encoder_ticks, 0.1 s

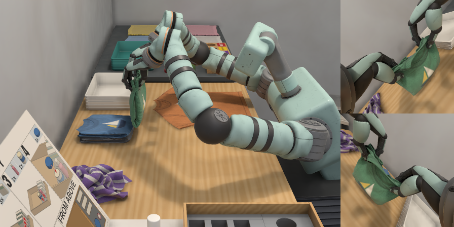R joints 127 55 -48 89 109 -109 88, 665 -61 181, 8 18 -98, 97 20 12, 3, tips 15 33 104, 18 48 105, 3 48 105. L joints 129 53 -50 86 110 -105 82, 669 47 182, 6 -19 -98, -96 27 -11, 2, tips 14 -34 103, 18 -49 105, 3 -49 105. Torso joints 14. Base. Camera 566 1360 662, 0 -92 -40, -100 0 0
3497,2672,1497,3066,3290,809,3045,3,15,33,104,18,48,105,3,48,105,3512,2655,1478,3030,3294,853,2978,2,14,-34,103,18,-49,105,3,-49,105,14,0,0,2048

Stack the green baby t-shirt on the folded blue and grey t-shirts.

3494,2652,1494,3017,3287,811,3013,0,15,48,98,17,38,101,4,43,103,3509,2632,1475,2978,3292,854,2943,0,17,-64,85,16,-27,94,4,-39,99,14,0,0,2048
